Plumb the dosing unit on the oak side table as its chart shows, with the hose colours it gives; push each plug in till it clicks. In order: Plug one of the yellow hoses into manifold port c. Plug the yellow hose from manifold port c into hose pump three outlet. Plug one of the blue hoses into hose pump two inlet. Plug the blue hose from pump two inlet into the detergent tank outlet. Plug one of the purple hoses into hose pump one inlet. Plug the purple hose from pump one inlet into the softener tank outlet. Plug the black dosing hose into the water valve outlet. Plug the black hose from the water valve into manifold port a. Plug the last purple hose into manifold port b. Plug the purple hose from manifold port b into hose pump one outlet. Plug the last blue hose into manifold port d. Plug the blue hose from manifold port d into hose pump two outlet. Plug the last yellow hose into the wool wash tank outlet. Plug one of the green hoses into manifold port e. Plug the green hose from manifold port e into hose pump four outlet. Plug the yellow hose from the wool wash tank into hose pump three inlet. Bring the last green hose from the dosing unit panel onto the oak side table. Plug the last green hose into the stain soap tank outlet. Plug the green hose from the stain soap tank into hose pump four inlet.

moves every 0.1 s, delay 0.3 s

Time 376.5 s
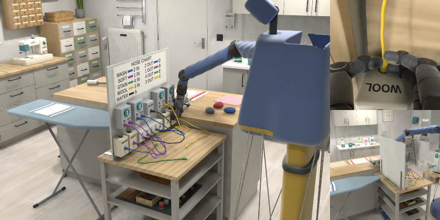C518 R515756983483598509452500412002t500485658i515506660m485513660e619617941

R500498498t500508494i500498495m500494495
Rt500495501i500512499m500506499
R500498498t500490502i500515500m500511500
R502497496t500489503i500515500m500512501e497498499
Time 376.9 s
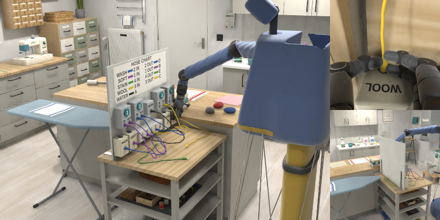C518 R515756983482598510452500412002t500484658i515506660m485513660e620617941

R506497494t500492500m500510501e500498500
R510496493t500498499i500504500m500504500
R511496493t500501499m500500499
R511495493m500498500
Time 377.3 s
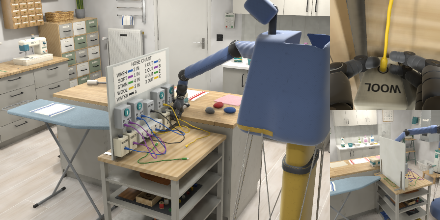C518 R515756982482598510452500412025t500475660i515522660m485523660e621616942

R510493493
R506495495
hold
hold
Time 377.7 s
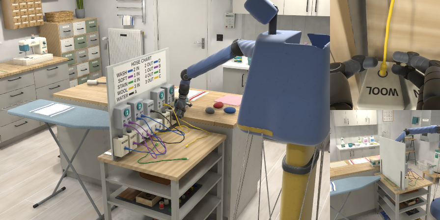C518 R520755980482598510452500412027t500475659i515524660m485524660e626614943

R501498499
hold
hold
R501497499
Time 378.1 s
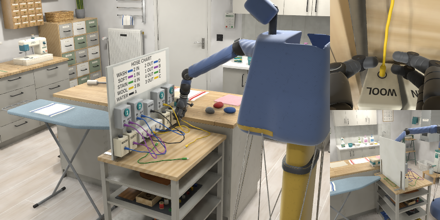C518 R521754979482598510452500412026t500475659i515524660m485524660e627614943

R502497499
hold
hold
hold
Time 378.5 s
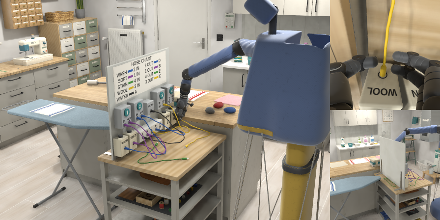C518 R521754979482598510452500412026t500475659i515524660m485524660e627614943

R507487495
R514476489500498500500
R522468481500488500500
R528467475499477499500
R531468471499470499500e534478504
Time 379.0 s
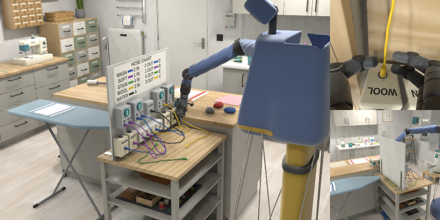C518 R523751978482598510452500412026t500475659i515524660m485524660e632611945

R529470467499467499500
R527474463499466499500
R525479460499465499500
R523483456499465499500e519489500
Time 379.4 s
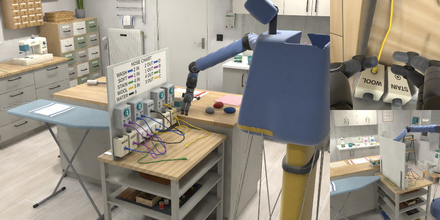C518 R535738967481598503485501401026t500475659i515524660m485523660e649602947

R522486454499466499500e511488499
R521488453499466499500e508491499
R521489451499465499500
R519490451500465499500
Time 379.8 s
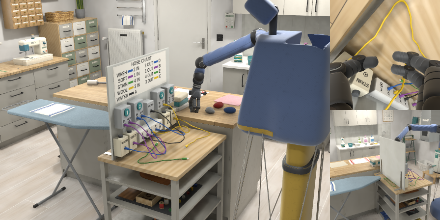C518 R545730950482598494535501406026t500475659i515524660m485523660e659596947

R516491451500465498500e499500501
R509494450499466498500e489505501
R502498450499466499500
R494502449499465499500
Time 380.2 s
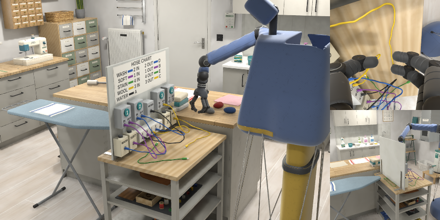C518 R554726930488598488576501435026t500475659i515524660m485523660e662594946

R487503449500465499500
R484505449500466500500e449496497
R484506449500466500500e447497495
R484507449500466500500e443497492
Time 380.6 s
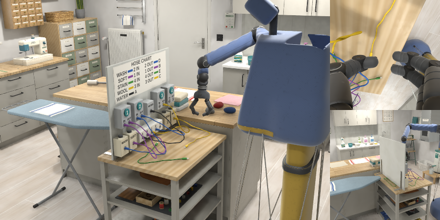C518 R554726909497599483598500481026t500475659i515524660m485523660e648594946

R483508449500466500500
R481510452500467500500
R479512454500467500500
R477516456500467501500e437505478
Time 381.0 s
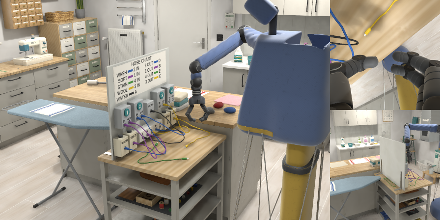C518 R547730888505599485595500532026t500475659i515524660m485523660e623593943

R476519458500466501500
R475522459500466501500
R473523461500467501500
R474523462500468501500e443511465
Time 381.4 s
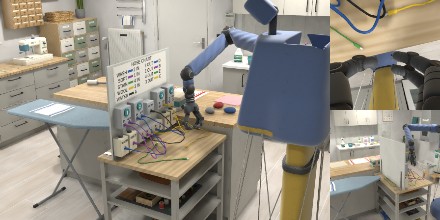C518 R538736869512599490568500574026t500475659i515524660m485523660e595594933

R475522464500469502500e450510467
R479517470500474502500e465518475
R486512478500482501500
R494506489500491501500e494518495
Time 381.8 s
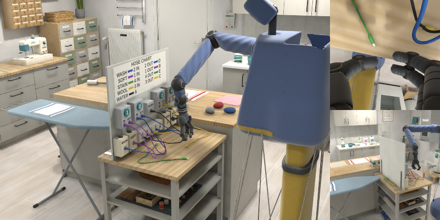C518 R526747852515599496524500597026t500475659i515524660m485523660e570599918

R498500496500497501500
hold
hold
hold
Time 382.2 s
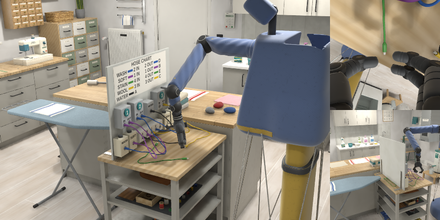C518 R521751845515599500502500600026t500475659i515524660m485523660e564604913

hold
R499499498
hold
hold
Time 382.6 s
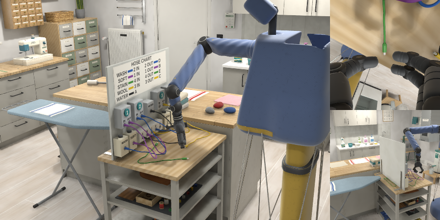C518 R521752845514599500501500600026t500475659i515524660m485523660e565605913

R500499499
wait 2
R501509498500498500500
R501521497501496500500
R502532497501494500500
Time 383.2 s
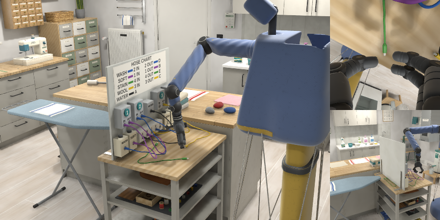C518 R520752845514599500501500600026t500475659i515524660m485523660e565605913

R501537497501493501500
R501534497501495501500
R501526498501497501500e501527497
R502518498e506527501
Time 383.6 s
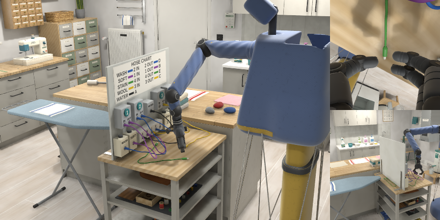C518 R521762845515599501495499600026t500475659i515524660m485523660e561614910

R501513499e507523502
R500506499
hold
hold
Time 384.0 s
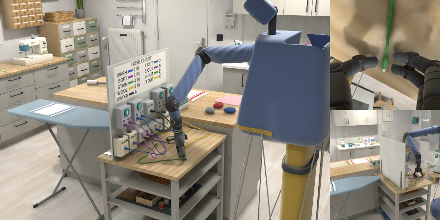C518 R521773844514599503491499600026t500475659i515524660m485523660e562624909

R501501499t500504500i500496501m500495500
R501502499
Rt500504500i500496501m500495500
Rt500504500i500496501m500495500
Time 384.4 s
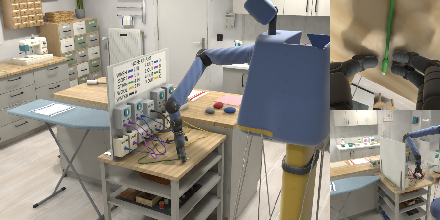C518 R521775845514599503491499600025t500476659i515523659m485523660e563625909

R501501498i500496501m500495500
Rt500503500i500496501m500495500
R501501498t500503500i500497502m500495500
Rt500504500i500497502m500498500
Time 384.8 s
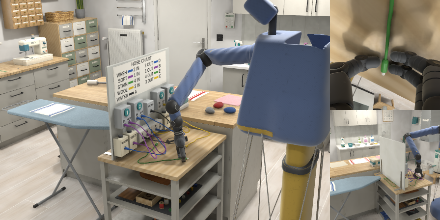C518 R521775845513599503491498600014t500481659i515518659m485516660e563625909

Rt500499500i500497502m500501500
Ri500496501
Ri500496501m500500499
Ri500496501
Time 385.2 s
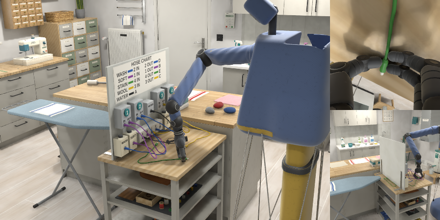C518 R521775845513599503491498600009t500483659i515514659m485514661e563625909

Ri500496501
hold
Ri500496501
hold
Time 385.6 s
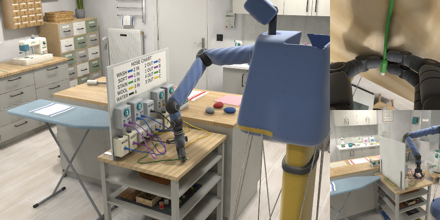C518 R521775845513599503491499600009t500481659i515511659m485515660e563625909

Ri500496501
Ri500496501
Ri500496501
Ri500496501
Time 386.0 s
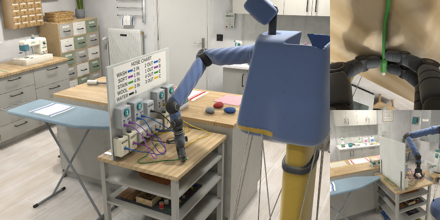C518 R521775845513599503491498600009t500480659i515508659m485515660e563625909

Ri500496501
Rt500504498i500499499m500498499
Rt500510495i500495497m500494497
Rt500514493i500492495m500490495
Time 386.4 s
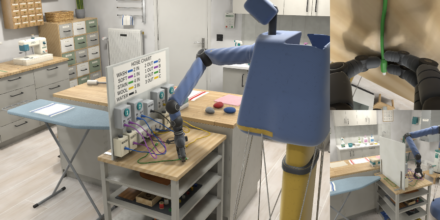C518 R521775845513599503491498600008t500480659i515507660m485515660e563625909

Rt500514493i500490495m500489495
hold
hold
R504494496t500510495i500491496m500490495
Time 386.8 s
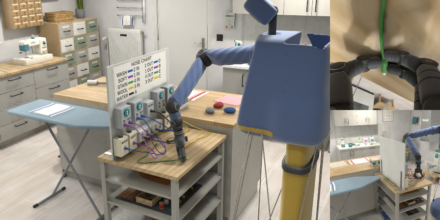C518 R521775845513599503491498600003t500484657i515507659m485514660e563625909

R509486493499500500500
R519477487499502500500t500508496i500492496m500491496
R528472481499503499500t500506497i500494497m500493497
R534470476500504498500t500507497
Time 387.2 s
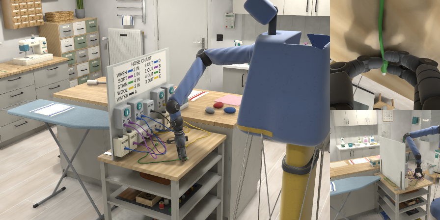C518 R523772843513599502491499600003t500485657i515506660m485514660e564624910

R535468475500504498500i500492496m500492497
R534466476500504498500t500509495m500492496
R530463478500504498500i500491495m500491496
R525459481500503498500e500478502
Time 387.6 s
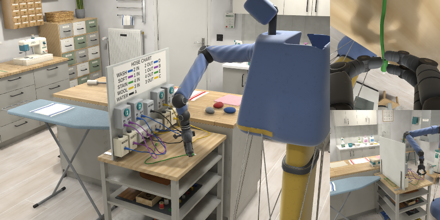C518 R534762836514599501496500600004t500484658i515507661m485514660e566620913

R518455484500503498500e499473501
R511452487500503498500e500469502
R505452490500503498500e501467503
R501452493
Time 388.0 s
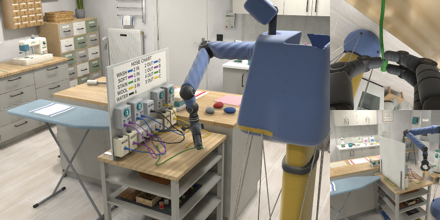C518 R546746827515599500501500600003t500484658i515506661m485513660e567613915

R498451495500502499500
R498451495500503499500
R497451495
R497451494500502499500e506464499
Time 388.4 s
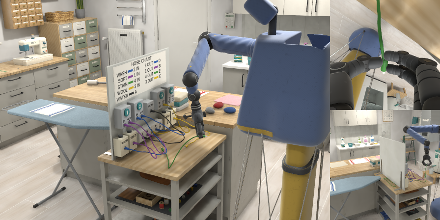C518 R548723824516599500505500600003t500484658i515506661m485513661e567595915

R497452494500502499500e508463500
R498452494500502499500e510464500
R498451495500503499500
R498451497500504499500
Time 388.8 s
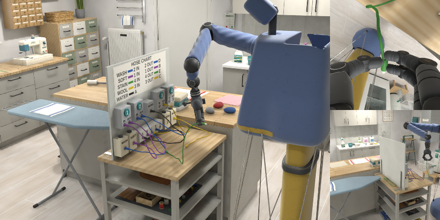C518 R547704822516599499508500600003t500484658i515506661m485514661e569584915

R498452501500506499500
R497453507500509499500
R496455513500512499500e532471512
R497461518500514499500e537463509
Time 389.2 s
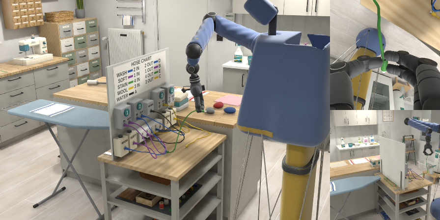C518 R546681821516599498515500599004t500484658i515507661m485514661e576565916

R497467521500516500500e541456505
R497470523500517500500t500508496i500492495m500492496e542460505
R498471524500516500500t500507497i500493496m500493497e540474508
R498473524500516499500e539476506
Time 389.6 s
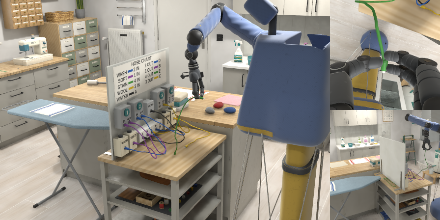C518 R545665829515599494535500594003t500484658i515506661m485514661e591549919

R497473524500517499500e537478504
R497472523501516500500e534485506
R498473523501516500500e533494510
R498473523500516500500t500508496i500492495m500493496e532492506
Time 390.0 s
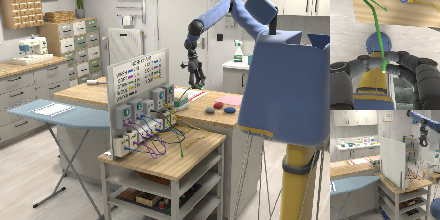C518 R544654839514599491554500584004t500484659i515507661m485513661e603540920

R498473523500516500500t500509495m500492496e533482500
R498473522501516500500e530484499
R498474521501516500500t500508496i500493496m500493497e526492502
R498478517501513500500
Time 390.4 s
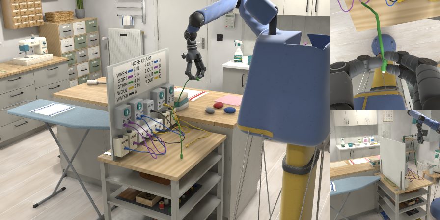C518 R543641851511598486575501566003t500484659i515506661m485513661e621531923

R499483513501509500500
R500491506501505499500t500509496i500492495m500492496
Rt500508496m500493496
hold
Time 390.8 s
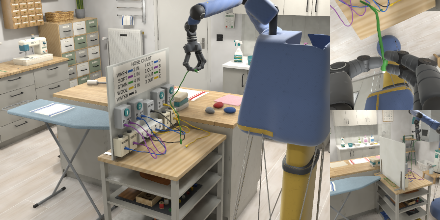C518 R542633858508599485586501552004t500484659i515507662m485513661e629529923

hold
hold
R501499499500500501500
hold
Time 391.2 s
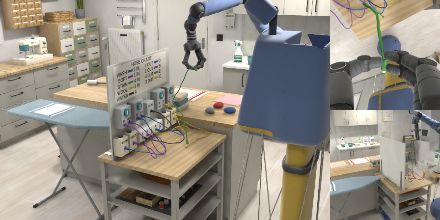C518 R542632860509599485587500549003t500484659i515507662m485514661e630528923

hold
hold
hold
hold
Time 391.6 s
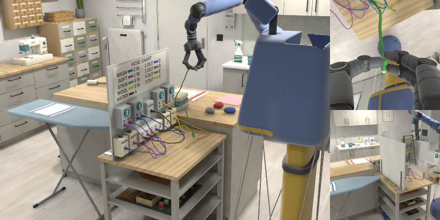C518 R542632860508599485587501549003t500484659i515507662m485514661e631529923

hold
hold
hold
hold
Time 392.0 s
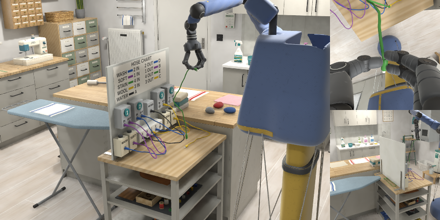C518 R542632860508599485587501549003t500484659i515507662m485514661e630529923

hold
hold
hold
hold
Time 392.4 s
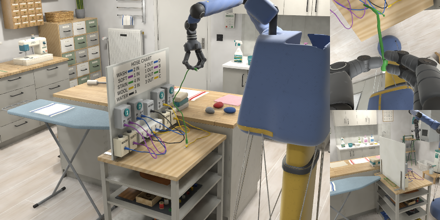C518 R542632860508599485587501549003t500484659i515507662m485513661e630529923

hold
Rm500492496
Rm500493496
hold
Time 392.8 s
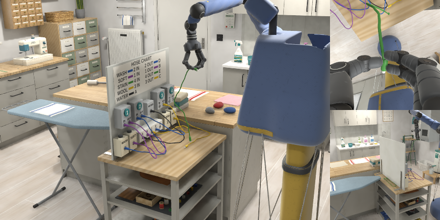C518 R542632860508599485587501549003t500484659i515507662m485513661e630529923

hold
hold
hold
hold
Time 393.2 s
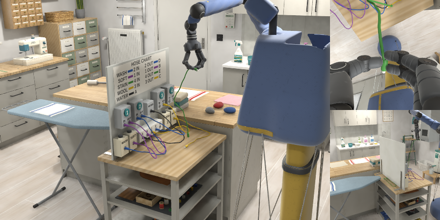C518 R542632860508599485587501549004t500484659i515507662m485514661e630529923

hold
hold
hold
hold
